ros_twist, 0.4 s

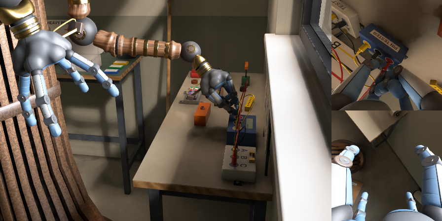R 479 -226 1179, 27 21 -94, 49 -87 -5, 195, tips 0 -110 179, 109 0 179, 0 109 179, -109 0 179. L 611 438 937, 71 -3 -70, -70 -4 -71, 0, tips 0 -26 137, 14 -1 179, 0 24 95, -14 -1 179. Camera 1108 -756 1507, -52 75 -40, 83 55 -4

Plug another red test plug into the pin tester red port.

right_twist: {linear: {x: 0.000, y: 0.000, z: 0.000}, angular: {x: 0.00, y: 0.00, z: 0.00}}
right_gripper: {position: 0.195}
right_thumb: {thumb_x: 0.000, thumb_y: 0.000, thumb_z: 0.000}
right_index: {index_x: 0.000, index_y: 0.000, index_z: 0.000}
right_middle: {middle_x: 0.000, middle_y: 0.000, middle_z: 0.000}
right_ring: {ring_x: 0.000, ring_y: 0.000, ring_z: 0.000}
left_twist: {linear: {x: 0.000, y: 0.000, z: 0.000}, angular: {x: 0.00, y: 0.00, z: 0.00}}
left_gripper: {position: 0.000}
left_thumb: {thumb_x: 0.000, thumb_y: 0.000, thumb_z: 0.000}
left_index: {index_x: 0.052, index_y: -0.006, index_z: 0.020}
left_middle: {middle_x: 0.000, middle_y: 0.000, middle_z: 0.000}
left_ring: {ring_x: -0.052, ring_y: -0.003, ring_z: 0.020}
